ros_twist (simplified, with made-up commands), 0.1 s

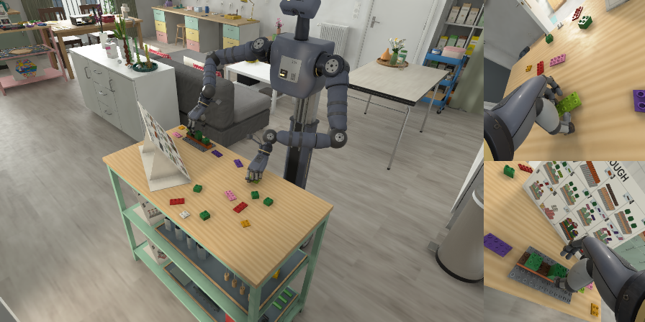R 494 -306 90, -1 0 -100, 100 -2 -1, 48, tips 15 15 124, 24 78 125, 6 78 125, -10 40 66, -21 39 60. L 522 138 5, 0 0 -100, -99 -17 0, 25, tips 16 -19 106, 16 -75 107, 7 -43 74, -10 -40 66, -21 -39 60. Base. Camera 1388 850 893, -61 -55 -57, -69 73 3

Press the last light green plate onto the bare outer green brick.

right_twist: {linear: {x: 0.000, y: 0.000, z: 0.000}, angular: {x: 0.00, y: 0.00, z: 0.00}}
right_gripper: {position: 0.048}
right_thumb: {thumb_x: 0.000, thumb_y: 0.000, thumb_z: 0.000}
right_index: {index_x: 0.000, index_y: 0.000, index_z: 0.000}
right_middle: {middle_x: 0.000, middle_y: 0.000, middle_z: 0.000}
right_ring: {ring_x: 0.000, ring_y: 0.000, ring_z: 0.000}
right_little: {little_x: 0.000, little_y: 0.000, little_z: 0.000}
left_twist: {linear: {x: 0.000, y: -0.002, z: -0.016}, angular: {x: 0.00, y: 0.00, z: 0.00}}
left_gripper: {position: 0.025}
left_thumb: {thumb_x: 0.000, thumb_y: 0.000, thumb_z: 0.000}
left_index: {index_x: 0.000, index_y: 0.000, index_z: 0.000}
left_middle: {middle_x: 0.000, middle_y: 0.000, middle_z: 0.000}
left_ring: {ring_x: 0.000, ring_y: 0.000, ring_z: 0.000}
left_little: {little_x: 0.000, little_y: 0.000, little_z: 0.000}
cmd_vel: {linear: {x: 0.000, y: 0.000}, angular: {z: 0.00}}
